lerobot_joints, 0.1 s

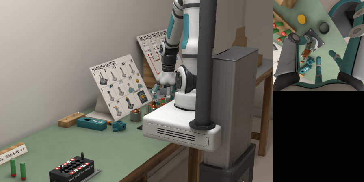R joints 46 1 140 0 34 -131, 301 -249 999, 5 -5 -100, 8 100 -5, 69, tips 0 -42 147, 113 -37 129, 25 35 147, -24 35 147, -111 -36 131. Torso joints 722. Base. Camera -582 1463 1594, 50 -82 -27, -85 -52 0
{"j1.pos": 45.8, "j2.pos": 1.1, "j3.pos": 140.4, "j4.pos": -0.2, "j5.pos": 34.4, "j6.pos": -131.0, "grip.pos": 43, "thumb_x.pos": 0.0, "thumb_y.pos": -42.0, "thumb_z.pos": 146.6, "index_x.pos": 112.8, "index_y.pos": -36.6, "index_z.pos": 128.8, "middle_x.pos": 24.7, "middle_y.pos": 35.0, "middle_z.pos": 147.1, "ring_x.pos": -24.4, "ring_y.pos": 34.6, "ring_z.pos": 147.0, "little_x.pos": -110.6, "little_y.pos": -36.0, "little_z.pos": 131.3, "t1.pos": 722.3, "forward.pos": 0.0, "left.pos": 0.0, "turn_left.pos": 0.0}

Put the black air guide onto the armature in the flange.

{"j1.pos": 48.7, "j2.pos": 4.8, "j3.pos": 142.2, "j4.pos": -0.3, "j5.pos": 28.7, "j6.pos": -131.9, "grip.pos": 43, "thumb_x.pos": 0.0, "thumb_y.pos": -42.0, "thumb_z.pos": 146.6, "index_x.pos": 112.6, "index_y.pos": -36.7, "index_z.pos": 129.0, "middle_x.pos": 24.6, "middle_y.pos": 34.0, "middle_z.pos": 147.1, "ring_x.pos": -24.5, "ring_y.pos": 34.1, "ring_z.pos": 146.9, "little_x.pos": -113.4, "little_y.pos": -36.6, "little_z.pos": 128.5, "t1.pos": 722.3, "forward.pos": 0.0, "left.pos": 0.1, "turn_left.pos": 0.0}
